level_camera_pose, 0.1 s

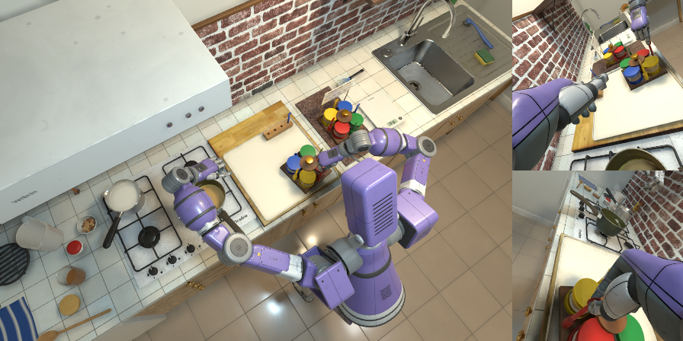R 299 1242 541, -4 100 -2, -99 -4 -16, 0, tips 15 40 124, 17 54 125, 6 45 63, -10 43 56. L -158 1112 446, 8 100 5, -64 9 -77, 0, tips 65 -95 80, 23 -80 105, 5 -84 111, -13 -79 106. Base. Camera 1411, 1 92 40, 100 -1 0
R575810385496600498401496484000t500500500i500500500m500500500r500500500 L460778362508600505436509423000t500500500i500500500m500500500r500500500 B500500500

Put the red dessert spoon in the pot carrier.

R575812385496600498401496484000t502511497i502490496r500499501 L460778361i500499500m500499500
